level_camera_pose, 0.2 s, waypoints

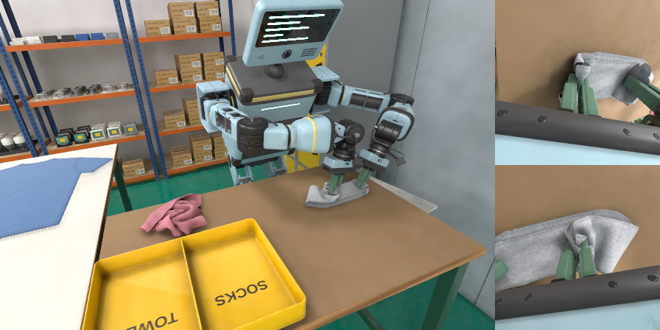R 263 500 804, -20 98 -9, -88 -22 -41, 7. L 373 514 855, -45 87 -21, -79 -49 -37, 4. Base. Camera 1333, -3 43 90, 100 6 0
R566625451480598491412478459007 L593629464455587479421451463004 B500500500

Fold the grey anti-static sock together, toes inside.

R566625451480598491412478459035 L593629464455587479421451463000
